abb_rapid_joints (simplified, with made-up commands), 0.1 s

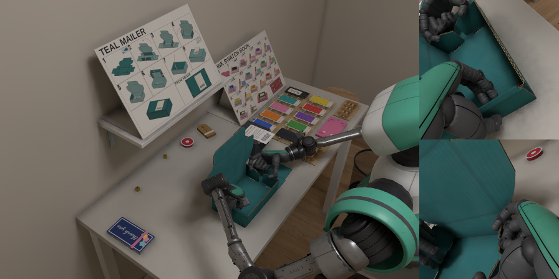R joints 33 58 -58 104 133 -9 -2, 486 -79 63, -1 94 -34, 100 -1 -4, 44, tips 15 4 112, 15 82 113, 6 44 74, -10 40 66, -21 39 60. L joints 44 34 -41 94 74 -82 -52, 471 106 35, 0 9 -100, -1 100 9, 21, tips 15 -30 124, 24 -66 124, 6 -66 124, -10 -42 62, -21 -40 55. Torso joints 255. Base. Camera -13 855 1112, 47 -60 -64, -80 -60 -1
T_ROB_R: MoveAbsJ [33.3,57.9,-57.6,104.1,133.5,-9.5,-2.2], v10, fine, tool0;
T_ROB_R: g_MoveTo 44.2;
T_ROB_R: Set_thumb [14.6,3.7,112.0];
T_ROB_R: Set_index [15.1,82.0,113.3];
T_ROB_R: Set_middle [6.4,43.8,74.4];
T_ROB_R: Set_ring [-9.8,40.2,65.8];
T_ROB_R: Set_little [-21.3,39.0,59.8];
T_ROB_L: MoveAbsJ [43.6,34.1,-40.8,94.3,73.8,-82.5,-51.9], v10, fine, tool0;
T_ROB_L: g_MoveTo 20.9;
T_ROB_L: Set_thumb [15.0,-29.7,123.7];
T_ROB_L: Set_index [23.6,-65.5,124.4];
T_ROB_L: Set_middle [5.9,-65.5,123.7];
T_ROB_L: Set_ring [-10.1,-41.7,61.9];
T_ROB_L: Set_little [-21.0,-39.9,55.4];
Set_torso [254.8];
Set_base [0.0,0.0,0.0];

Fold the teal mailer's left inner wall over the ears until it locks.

T_ROB_R: MoveAbsJ [31.2,56.4,-56.2,102.3,134.0,-10.8,-3.6], v150, fine, tool0;
T_ROB_R: g_MoveTo 47.0;
T_ROB_R: Set_thumb [6.5,2.6,111.1];
T_ROB_R: Set_index [9.9,84.2,113.4];
T_ROB_R: Set_middle [6.4,43.8,74.5];
T_ROB_R: Set_ring [-9.6,40.3,64.9];
T_ROB_R: Set_little [-21.0,39.0,59.9];
T_ROB_L: MoveAbsJ [44.1,34.5,-41.4,93.6,74.8,-81.9,-52.2], v30, fine, tool0;
T_ROB_L: g_MoveTo 4.1;
T_ROB_L: Set_thumb [18.0,-54.7,114.7];
T_ROB_L: Set_index [22.6,-58.5,122.4];
T_ROB_L: Set_middle [5.9,-58.5,121.7];
T_ROB_L: Set_ring [-10.1,-42.7,58.9];
T_ROB_L: Set_little [-21.0,-39.9,53.4];
Set_torso [253.5];
